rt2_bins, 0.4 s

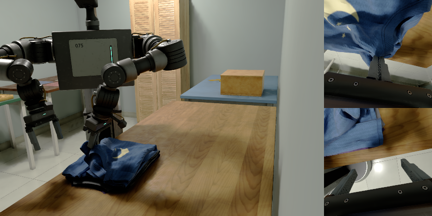R 398 -187 145, 15 22 -96, 85 -53 1, 110. L 455 -22 139, -23 -35 -91, 85 -53 -1, 4. Base. Camera 1447 84 527, -95 16 -26, 18 98 -4

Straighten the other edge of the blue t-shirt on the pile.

0 128 128 128 128 128 128 1 125 111 117 135 121 127 255 128 128 128
